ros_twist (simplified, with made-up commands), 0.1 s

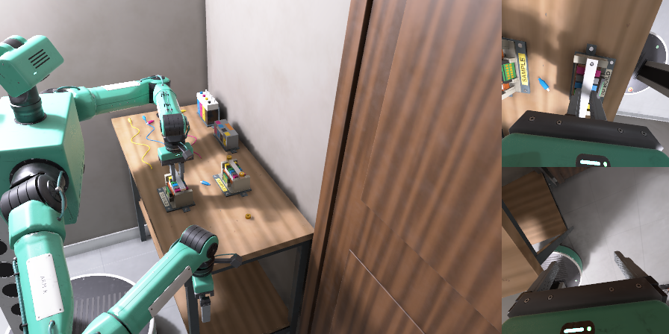R 440 -405 32, 0 0 -100, 0 -100 0, 110. L 438 82 90, 0 0 -100, -99 -17 0, 17. Base. Camera 353 -1123 961, 23 79 -57, 97 -26 3

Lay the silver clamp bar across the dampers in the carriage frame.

right_twist: {linear: {x: 0.000, y: 0.000, z: 0.000}, angular: {x: 0.00, y: 0.00, z: 0.00}}
right_gripper: {position: 0.110}
left_twist: {linear: {x: 0.006, y: -0.004, z: -0.018}, angular: {x: 0.00, y: 0.00, z: 0.00}}
left_gripper: {position: 0.000}
cmd_vel: {linear: {x: 0.000, y: 0.000}, angular: {z: 0.00}}
